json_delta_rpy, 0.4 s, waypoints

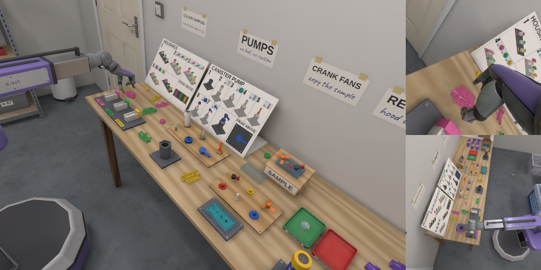R 780 -81 44, -2 -21 -98, 100 -9 0, 37, tips 15 9 122, 15 86 123, 6 37 87, -9 31 78, -18 32 70. Base. Camera -91 -1044 745, 69 35 -63, 52 -85 10

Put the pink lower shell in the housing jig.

{"arm": {"position": {"x": -1.2, "y": -5.5, "z": -26.4}, "rotation": {"roll": 0.0, "pitch": -0.1, "yaw": 0.0}, "thumb": {"thumb_x": -0.1, "thumb_y": -0.2, "thumb_z": 0.0}, "index": {"index_x": -0.2, "index_y": 0.4, "index_z": -0.6}, "middle": {"middle_x": 0.0, "middle_y": 0.0, "middle_z": -0.7}, "ring": {"ring_x": 0.0, "ring_y": -0.2, "ring_z": -0.5}, "little": {"little_x": 0.7, "little_y": 0.4, "little_z": 0.4}}, "base": {"forward": -0.1, "left": 0.2, "turn_left": 0.0}}
